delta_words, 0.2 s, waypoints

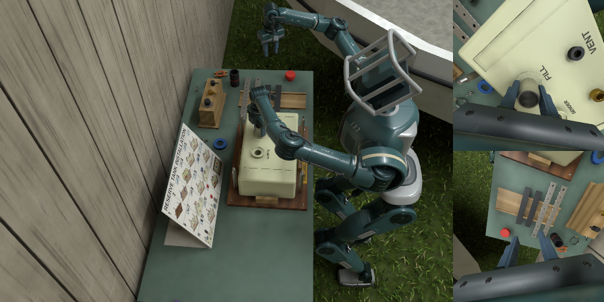R 103 1302 1614, 0 100 0, -92 0 -39, 39. L 35 1425 1253, 1 100 0, 53 0 -85, 38. Base. Camera 1593, -6 78 63, 100 8 0

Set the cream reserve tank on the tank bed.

R right 1 open 1 L up 5 tipnear 2 tipright 1 close 38 B500500500
